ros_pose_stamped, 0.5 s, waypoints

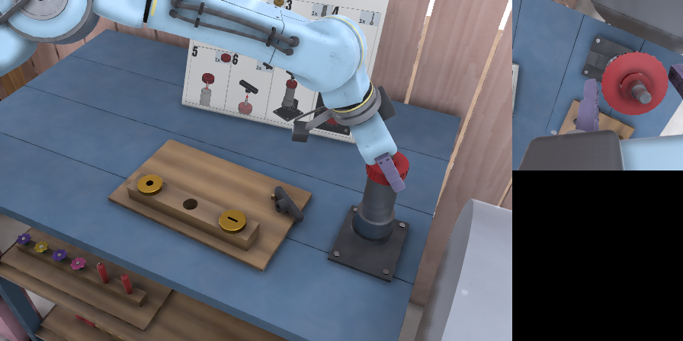R 807 -192 1006, 46 -19 -87, -37 -93 1, 70. Camera 385 -581 1483, 34 63 -69, 87 -48 -1
pose: {position: {x: 0.8069, y: -0.1918, z: 1.0062}, orientation: {x: 0.950, y: -0.180, z: 0.251, w: 0.053}}
gripper: {position: 0.0697}

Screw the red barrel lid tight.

pose: {position: {x: 0.7814, y: -0.1939, z: 1.0058}, orientation: {x: 0.946, y: 0.201, z: 0.248, w: -0.048}}
